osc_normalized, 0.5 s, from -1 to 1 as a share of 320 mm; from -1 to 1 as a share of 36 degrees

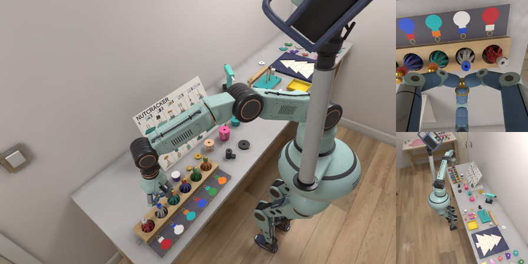R 302 600 148, 0 0 -100, 59 81 -1, 7, tips 0 -12 132, 11 6 132, -10 6 132. Base. Camera -170 862 970, 49 -52 -70, -77 -63 -6

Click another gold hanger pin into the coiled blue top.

[-0.005, 0.019, -0.033, 0.005, -0.008, 0.143, 1.00, 0.000, 0.000, 0.000, 0.000, 0.000, 0.000, 0.000, 0.000, -0.003, 0.000, 0.000, 0.000]
